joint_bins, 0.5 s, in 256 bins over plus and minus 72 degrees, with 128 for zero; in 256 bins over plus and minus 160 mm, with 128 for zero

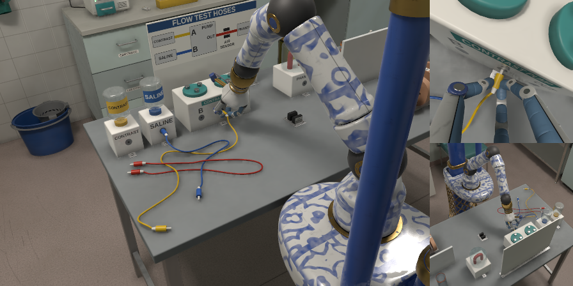R joints -22 35 -25 106 42 15 60, 641 12 52, 50 -3 -86, -6 -100 0, 6, tips 0 -23 145, 7 1 147, -2 2 146. Torso joints 501. Base. Camera -355 570 720, 74 -37 -57, -48 -87 -6

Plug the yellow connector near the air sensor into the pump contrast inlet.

130 131 129 123 128 130 128 68 128 135 122 121 125 117 134 124 116 128 128 128 128
